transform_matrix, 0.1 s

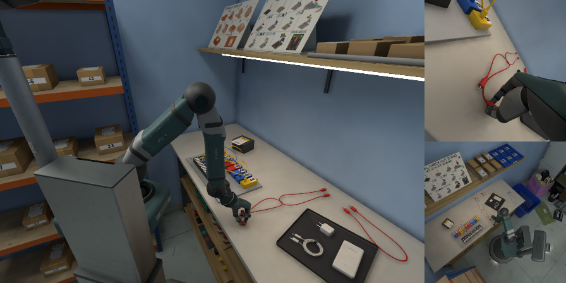R 231 -375 16, -19 -15 -97, 67 -74 -2, 1, tips 16 36 124, 16 59 125, 7 45 63. Base. Camera -438 -438 742, 86 25 -45, 26 -96 -3
matrix: 0.716 0.672 -0.187 0.231 0.656 -0.740 -0.148 -0.375 -0.238 -0.016 -0.971 0.016; gripper: 0.001; thumb: 0.016 0.036 0.124; index: 0.016 0.059 0.125; middle: 0.007 0.045 0.063
base: 0.000 0.000 0.000

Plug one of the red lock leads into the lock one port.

matrix: 0.633 0.742 -0.220 0.230 0.708 -0.670 -0.223 -0.374 -0.313 -0.015 -0.950 0.015; gripper: 0.000; thumb: 0.016 0.050 0.119; index: 0.019 0.043 0.120
